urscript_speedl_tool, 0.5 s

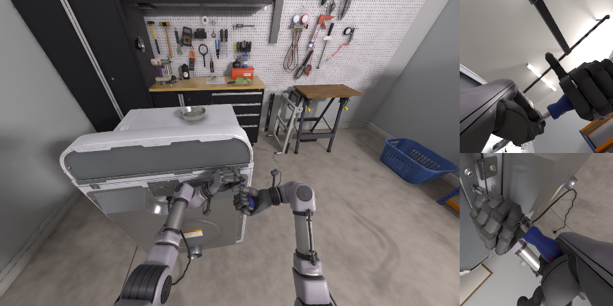R 2 454 307, -90 -41 -16, -43 90 6, 12, tips 19 11 123, 21 38 64, 5 38 65, -11 35 65, -27 37 50. L 47 482 403, 98 3 18, -3 100 0, 0, tips 14 -44 124, 21 -50 126, 5 -44 123, -11 -45 120, -30 -54 109. Base. Head 0 40. Camera 1385, 0 64 76, 100 0 0

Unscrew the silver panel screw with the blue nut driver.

speedl(in_tool([0.026, -0.105, -0.058, 1.84, 0.45, 0.05]), a=5) # right
rq_move(209) # right
set_thumb([0.000, 0.000, 0.000]) # right
set_index([0.002, 0.010, 0.017]) # right
set_middle([0.000, 0.001, -0.003]) # right
set_ring([0.000, 0.000, 0.000]) # right
set_little([0.001, -0.002, 0.010]) # right
speedl(in_tool([0.000, 0.000, 0.000, 0.00, 0.00, 0.00]), a=5) # left
rq_move(254) # left
set_thumb([0.000, 0.000, 0.000]) # left
set_index([0.000, 0.001, 0.001]) # left
set_middle([0.000, 0.000, 0.000]) # left
set_ring([0.001, 0.001, 0.000]) # left
set_little([-0.001, -0.004, 0.000]) # left
set_base([0.001, 0.000, -0.001])
set_head([0.00, 0.00])
